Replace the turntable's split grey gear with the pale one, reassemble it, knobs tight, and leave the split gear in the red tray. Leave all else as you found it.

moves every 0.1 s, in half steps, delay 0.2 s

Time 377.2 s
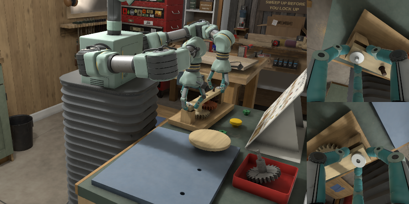C521 R541614549500600500400500509038t500473646i523514646m477514646e507557487 L584615611500600499542499409037t500527646i523487646m477486646e565553679

hold
R498500498498498500500t500505498i494497498m505494498 L494502500502498500500t500495498i494503498m504506498
R498500498498496500500t500501500i499500500m501499500 L494502500502496500500t500499500i499500500m500501500
Rt500499500i501501500m499501500 Lt500501500i501499500m499499500
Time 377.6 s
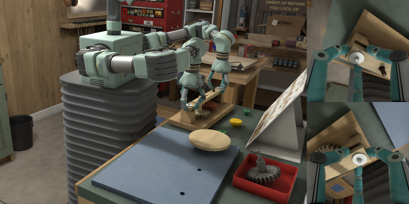C521 R541615549500600500400500509038t500473646i523514646m477514646e507557487 L584615611500600500542499409038t500527646i523487646m477487646e565553679

R498496496500496500500t500497500i502501500m498501500 L496498498500496502500t500502500i502499500m497499500
R498476496t500496500i503501500m497501500 L496480500t500504500i503498500m496499500
R498448496500496500500i503501500m497501500 L496454500t500504500i503498500m495499501
R500420496500494498500 L498422498500498500500i503498500m496498500
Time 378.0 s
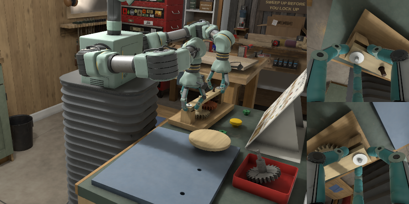C521 R541614549500600500400500507044t500470646i525515646m475516646e507556487 L584615611500600500544500410043t500530646i526486647m475485646e565553679

R504408494500486500500t500499500m498501500 L500408496500492500500t500501500i503498500
R524430484500458500500t500499500i501501500m498501500 L520422484500468498500
R547466473500428500500t500499500i501501500 L539454471500438500500t500501500
R565506465500406500500t500499500i501501500m498500500 L559498459502412500500
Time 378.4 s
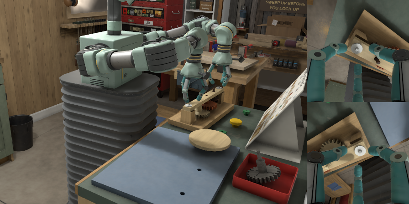C521 R542602548500600499400500498049t500468646i528516646m472517646e505547488 L585602611500600500549500413050t500533646i529483647m471483646e564546678

R573536461500394500500t500499500i501500500 L569534453502398500500
R575554458500390500500 L573560451502394500500
R573564459500388500500 L571572453500392500500
R573572459500388500500 L571582453500390498500
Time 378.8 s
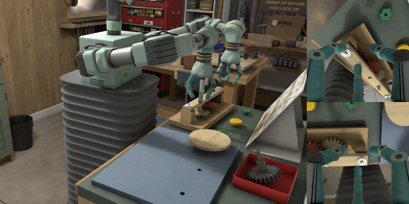C521 R554605542500600500416500446051t500467646i529517646m471517646e506546490 L596605604499600500586501449052t500534646i530483647m471483646e568549668

R571580461500388498500 L569586455500390498500
R571584461500392498500 L567586455502396498500
R567582463500398498500 L563582459502402498500
R553570469498416498500 L551568465500420498500
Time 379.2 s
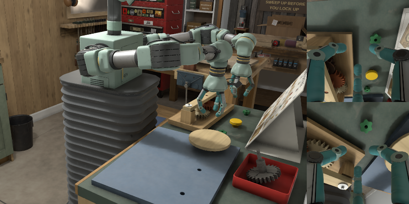C521 R566618536499600500462500407051t500466646i529516646m471517646e510552493 L607619596499600500600501507052t500534646i530483647m471483646e572559657

R540554477498438498500 L536552475500440498500
R522530488500462498500 L520530486500466498500
R508514494 L508514494500484498500
L500502498
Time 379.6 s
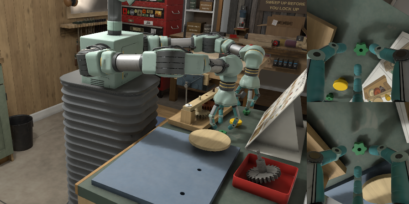C521 R574628532500600499501499400051t500466646i529516646m471517646e514557496 L615629591499600501590501543052t500534646i530483647m471483646e574566648

hold
hold
hold
hold
hold
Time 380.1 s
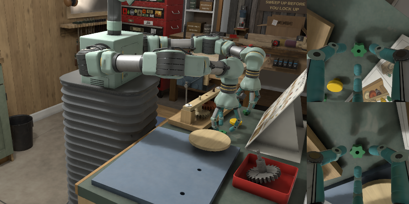C521 R574629531500600500504500400051t500466646i529516646m471517646e514558496 L615630591499600501589500545052t500534646i530483647m471483646e574567648

R496498498 L496496498
hold
L496496496
R496498498 L496496498
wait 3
R496510502500496500500t500502500i497499500m503498500 L498510502500504500500t500498500i496502499m503502500
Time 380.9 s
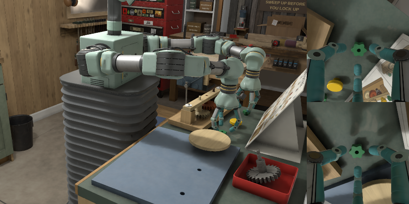C521 R574629531500600500504500400051t500466646i529516646m471517646e514558496 L615629591500600501589500545052t500534646i530483647m471483646e574567648

R496524504500494500500t500510497i488493496m512493496 L500522504498506498500t500490497i486508495m513508496
R496532504500494500500t500503499i496498499m504498499 L500530504t500497500i495503499m504503499
R496532502t500510497i487493495m513493495 L500526504t500489497i486508495m514508495
R498520502t500496502i506503502m495503502 L498518502500502500500t500504502i506496503m494496503
R496510500 Lm493496503
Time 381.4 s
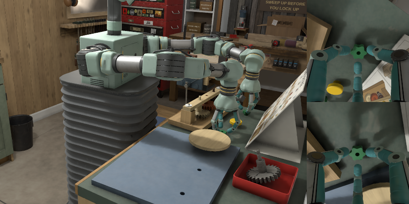C521 R574633531500600500506500400036t500472645i522513644m478513644e514561496 L616633591500600500590500543036t500528645i521488644m478488644e574569648

Rm491505503 L496502500i510494503m490494503
Rm496502501 Li505497501m496498501
Li502499500m499499500
hold
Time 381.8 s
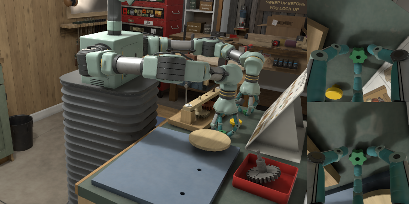C521 R574635532500600500507500400046t500469646i527515646m473515646e514562496 L616635591500600500591500543046t500531647i527484647m473484647e574570648

Rt500508500i493496500m507496500 Lt500491500i492505500m508504500
R498498500t500512500i490495500m510494500 L498496500t500488500i489506500m511506500
Rt500512500i490495500m510494500 Lt500488500i489506500m511507500
Rt500505500i491495500m509495500 Lt500496499i495503498m505503498
Rt500501500i500499500m501500500 Lt500487494i483510491m517510491
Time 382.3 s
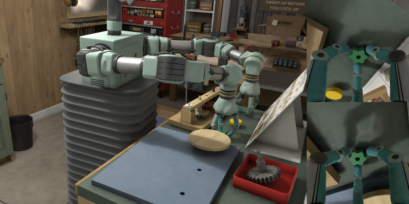C521 R574635532500600500507500400031t500478647i521512646m479512647e515562496 L616635591500600500591500542030t500522647i520488647m480488647e574570648

Rt500512494i487492492m514492492 Lt500476486i471517479m529517479
Rt500523487i473485481m527484481 Lt500470481i465520472m535521471
Rt500530481i465480472m535480471 Lt500471482
R494484502500496500500 L494486500500496500500m534520473
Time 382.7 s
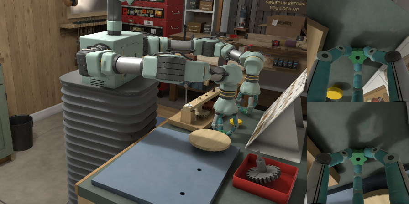C521 R574635532500600500507500400023t500481646i517510646m483510646e515562496 L616635591500600500591500542022t500519645i517490645m483490646e574570648

R490464504500490500500 L490464504500490500500
R476438510500470500500m534480473 L478440512500472500500
R456418519500440500500 L462420523500448500500
R439406527500414500500 L445408533500424500500
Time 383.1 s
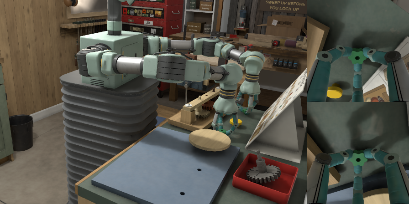C521 R574632532500600500510500400022t500482645i517510645m483510645e514559495 L615632592500600500589500545022t500518645i517490645m483490646e574568650

R429400533500398500500e470432485 L433404541500406500500
R425400536500392500500 L429402543500398500500
R423404536500390500500 L427404545500394500500
R423420534500388502500 L427416543500392502500
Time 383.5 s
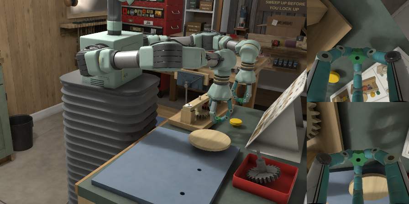C521 R565618536500600500553499415022t500482645i517510645m483510645e509547493 L607618597500600500563500577022t500518645i517490645m483490646e572561660

R423442534500388502500 L427436545500392502500
R423464534500388502500 L427458545500392502500
R423480536500388502500 L427478545502392502500e489524550
R429492531500398500500 L433492541502402502500e491530542
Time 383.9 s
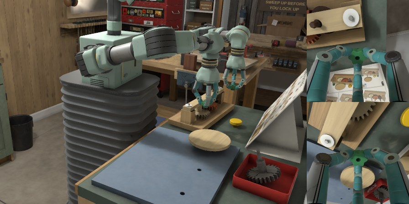C521 R553606542501600500593499462022t500482645i517510645m483510645e504538491 L596606604501600499509501600022t500518645i517490645m483490646e569558670

R441504527500414502500 L445504533502420500500
R456508519500438502500 L462508523500444500500
hold
hold
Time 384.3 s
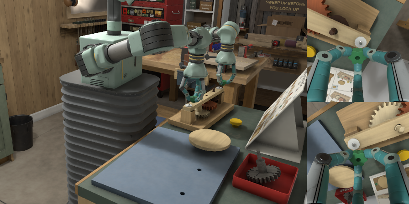C521 R542605547500600500599500516022t500482645i517510645m483510645e502536490 L586605611501600500458500591022t500518645i517490645m483490646e568562677

R494500500 L494498500
hold
hold
R496502498 L496502500500502500500
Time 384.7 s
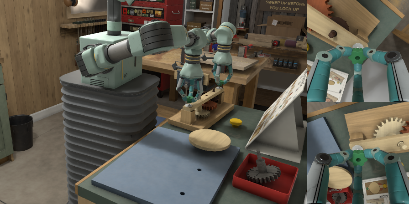C521 R540606548500600500596500527022t500482645i517510645m483510645e502536490 L584606612500600500450500587022t500518645i517490645m483490646e568563678

R496506498500504500500 L496506500500504500500
R496510498500506500500 L496510500500506500500
R496510498500514498500 L496510500500514500500
R496506498500552498500t500528483m533479473 L498506500500552500500
R498502500500598498500 L496502498500596500500
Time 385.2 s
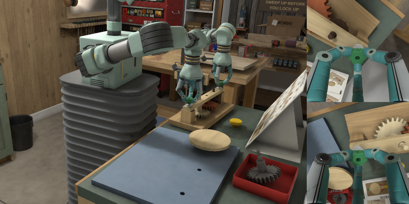C521 R540607548500600500597501525022t500482645i517510645m483510645e502537490 L584607612500600500452500588022t500518645i517490645m483490646e568564678

R498500500500632500500 L496500498502630500500
R498500498500648500500 L496500498502646500500
R498500498500654500500 L496500498500652500500
R498500498500658498500 L496498498500654500500i467520474m536519472
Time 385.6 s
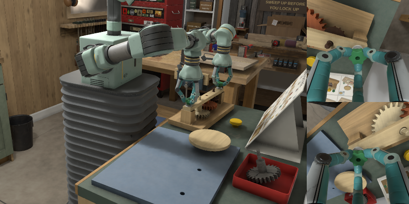C521 R540607548500600500596500474022t500482645i517510645m484510645e503539489 L584608612500600500501500600022t500518645i516490645m482491646e567561679

R498500498500658498500 L496500498500656500500
R498500498500658498500 L496500498500656500500
R498500498500658500500 L496500498500656500500
R496500496500658500500e508532492 L494500498502654500500
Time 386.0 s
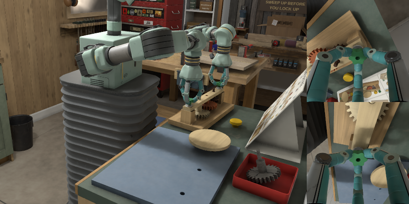C521 R540607548500600499542500409022t500482645i517509645m484510645e503542489 L584608612500600500576500565022t500518645i516490645m482491645e566557679

R496500496500658500500 L494498498502654500500
R496500496500658498500 L494498498502654500500
R496500496500658498500 L494500498500656500500
R496500496500656500500i465482473m532478473 L494498500500656500500
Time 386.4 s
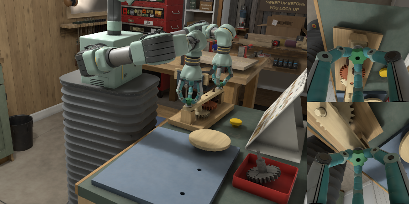C521 R540608548500600500458500409022t500482645i517509645m484510645e504546488 L585608612500600500599500485022t500518645i516490645m483491645e565553679

R494500498500656500500 L494498500500656500500
R494500498500658500500 L494498500502654500500
R494500498500658500500 L494498500502654500500
R494500498500658500500 L494498500502654500500i467520474m536518472
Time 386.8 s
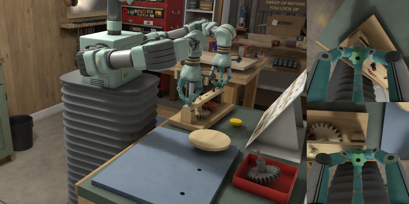C521 R540608548500600500403500474022t500482645i516510645m482509645e505550487 L585608612500600500553500415022t500518645i516490645m483491645e565550679

R494500500500658500500i468479474m534480473 L494498500500656500500
R494498500500658500500e510542500 L494498500500656500500
R494498500500656500500 L496496500500656500500
R496498500500656500500 L496496500500654500500
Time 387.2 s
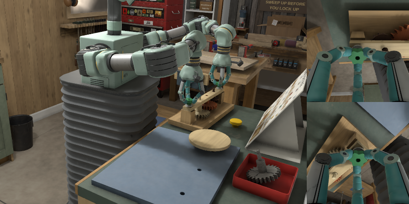C521 R540608548501600500418500558022t500482645i516511645m482508645e506555487 L584608611500600500470500405022t500518645i517490645m484490645e564547679

R496496500500656500500 L496496500500654500500
R496496500500658500500 L496494500500654500500
R496494500502658500500 L496494500500656500500
R496494500502650500500m535481473 L496492500500648500500
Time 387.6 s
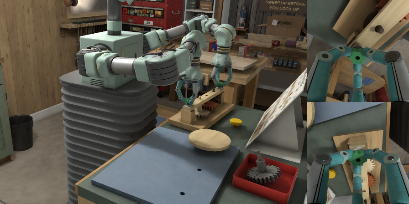C521 R540608548500600500491501600022t500482645i516511645m482509645e508562487 L584608612500600500408500460022t500518645i517490645m484489645e563544679

R496492500500608500500 L498492500500608500500
R496492500500562500500
hold
hold
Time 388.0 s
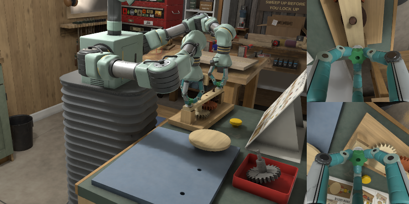C521 R540608548500600500561500579022t500482645i517510645m483510645e509566488 L584608612500600500405500532022t500518645i517490645m484489645e563543679

L496492498500502498500
hold
hold
hold
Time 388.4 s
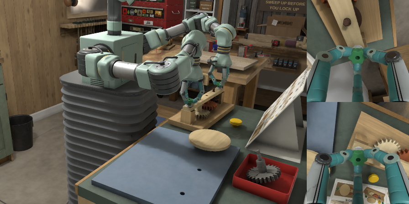C521 R540608548500600500566500575022t500482645i517510645m483510646e509567488 L584608612500600500407500538022t500518645i517490645m484489646e563542679

R496498500 L496496500
Li466520473m534520472
hold
hold
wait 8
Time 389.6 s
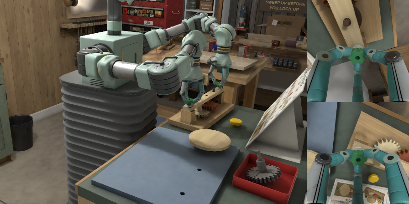C521 R540608548500600500566500575022t500482645i517510645m483510645e509567488 L584608612500600500407500538022t500518645i517490645m483490645e563543679

R498496500500498500500t500523487i473483480m528482479 L496494500500498500500t500478488i471516480m529517480
R498494500500496500500t500509496i488493494m512492494 L496492498500496500500t500491496i488507494m512507494
R498494500500494500500t500499500i501500500m500501500 L498492498500494500500t500501500i501500500m499500500
R496494500500486500500t500498500i501501500m499501500 L498492498500486500500t500502500i501499500m499499500
R496496498500448500500t500498500i502501500m498502500 L496494498500448500500t500503500i502499500m498499500
R498496498500404500500t500497500i503502500m497502500 L496494498500404500500t500503499i502498499m497499499
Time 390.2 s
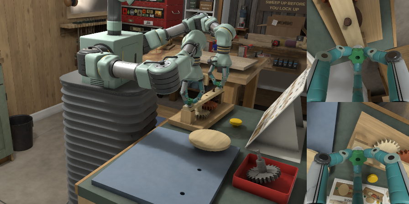C521 R540607548500600500564500577027t500479646i518511646m481510646e509566488 L584607612500600500406500534027t500521646i519489646m481489646e563542679

R498498498500368500500t500489500i510505500m491506500 L496496500500368500500t500510500i509494500m490496500
R498498500500352500500t500487500i512506500m490507500 L498498500500352500500t500512500i510493500m489496500
R498498500500346500500t500491500m493505500 L498498500500346500500t500509501m491496500
R498498500502346500500t500498500i503501500m498502500 L498498500500346500500t500503500i503499500m497498500
